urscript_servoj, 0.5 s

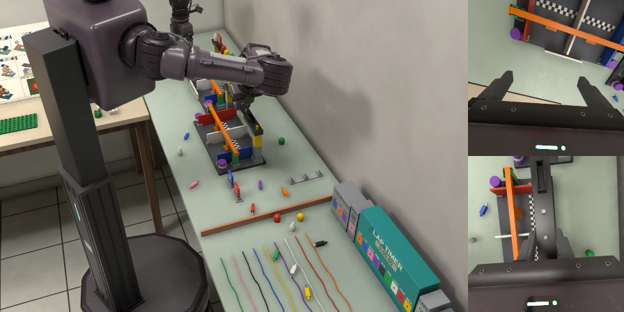R joints 75 45 -99 101 -49 -8 -107, 482 -86 936, 15 37 -91, 93 -38 0, 31. L joints 99 46 -123 76 -65 12 111, 547 347 974, 0 0 -100, -18 -98 0, 110. Torso joints 844. Base. Camera -514 -1220 1963, 49 59 -64, 75 -66 -3
servoj([1.3082, 0.7831, -1.7269, 1.7670, -0.8575, -0.1375, -1.8751]) # right
rq_move(184) # right
servoj([1.7327, 0.8036, -2.1500, 1.3335, -1.1403, 0.2130, 1.9333]) # left
rq_move(0) # left
set_torso([0.844])
set_base([0.000, 0.000, 0.0000])

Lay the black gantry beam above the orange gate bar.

servoj([1.3327, 0.7808, -1.7591, 1.7720, -0.8418, -0.1297, -1.8622]) # right
rq_move(158) # right
servoj([1.7019, 0.8149, -2.1591, 1.4500, -1.0897, 0.1468, 1.9070]) # left
rq_move(93) # left
set_base([0.000, 0.000, 0.0001])
